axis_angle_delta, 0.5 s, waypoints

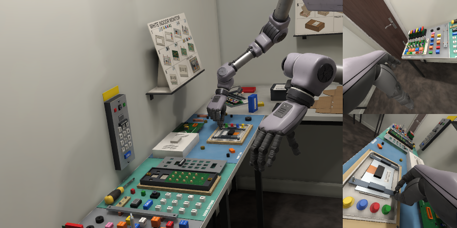R 287 -480 39, 3 4 -100, 86 51 5, 0, tips 14 37 124, 21 58 126, 5 44 65, -12 41 58, -27 39 54. L 593 425 283, 0 0 -100, -100 0 0, 96, tips 15 12 123, 26 -105 124, 5 -106 125, -16 -106 122, -40 -102 103. Base. Camera 1113 1197 706, -31 -90 -30, -93 36 -11

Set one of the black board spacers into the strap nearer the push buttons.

right position: 0.1 -0.1 -0.7; rotation: -0.97 -0.16 -0.17 0.1; thumb: 0.2 0.7 -0.2; index: -0.1 -0.8 -0.3; middle: 0.0 0.1 0.0; ring: 0.0 0.1 0.0; little: 0.0 0.1 -0.1
left position: 0.0 0.0 0.0
base: 0.0 0.0 0.0
